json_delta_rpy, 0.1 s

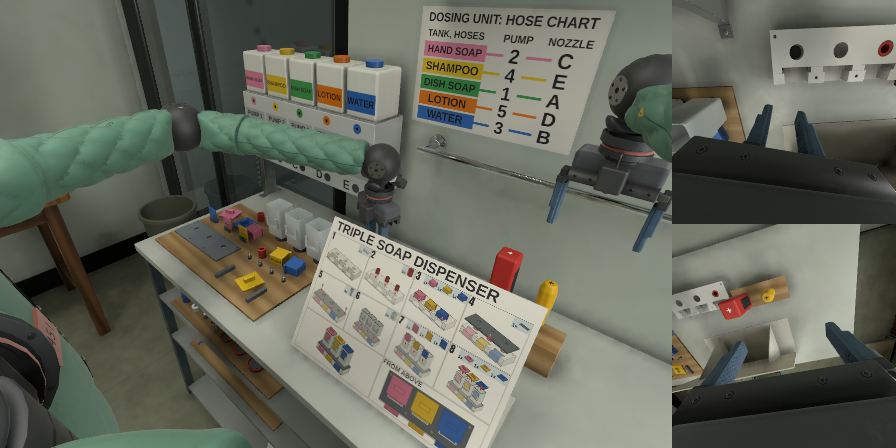R 813 -404 350, 0 0 -100, 0 -100 0, 110. L 813 14 134, 1 0 -100, -26 -97 0, 32. Base. Camera 163 -458 669, 62 58 -52, 68 -73 0

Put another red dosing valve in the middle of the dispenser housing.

{"left": {"position": {"x": -15.5, "y": 21.8, "z": 6.9}, "rotation": {"roll": 0.2, "pitch": -0.1, "yaw": -2.6}}}
